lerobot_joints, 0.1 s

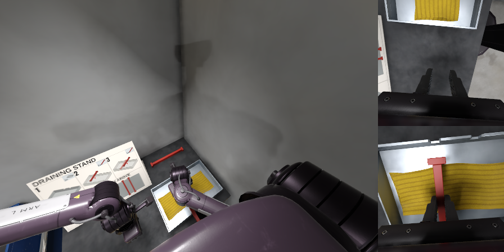R joints -10 10 -35 106 53 -93 160, 341 -120 921, 0 0 -100, 6 -100 0, 14. L joints 83 30 -120 120 -63 -22 -90, 298 106 981, 0 0 -100, -100 -6 0, 34. Torso joints 930. Base. Camera 125 -40 1644, 61 -35 -71, -50 -87 0
{"right_j1.pos": -9.6, "right_j2.pos": 10.5, "right_j3.pos": -35.4, "right_j4.pos": 105.9, "right_j5.pos": 53.4, "right_j6.pos": -93.4, "right_j7.pos": 159.7, "right_grip.pos": 12, "left_j1.pos": 83.1, "left_j2.pos": 30.4, "left_j3.pos": -120.1, "left_j4.pos": 120.2, "left_j5.pos": -63.2, "left_j6.pos": -21.6, "left_j7.pos": -90.3, "left_grip.pos": 30, "t1.pos": 930.5, "forward.pos": 0.0, "left.pos": 0.0, "turn_left.pos": 0.0}

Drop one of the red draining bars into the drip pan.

{"right_j1.pos": -8.7, "right_j2.pos": 10.1, "right_j3.pos": -35.1, "right_j4.pos": 105.2, "right_j5.pos": 53.1, "right_j6.pos": -93.8, "right_j7.pos": 159.5, "right_grip.pos": 0, "left_j1.pos": 83.1, "left_j2.pos": 30.4, "left_j3.pos": -120.1, "left_j4.pos": 120.3, "left_j5.pos": -63.2, "left_j6.pos": -21.7, "left_j7.pos": -90.3, "left_grip.pos": 30, "t1.pos": 930.5, "forward.pos": 0.0, "left.pos": 0.0, "turn_left.pos": 0.0}
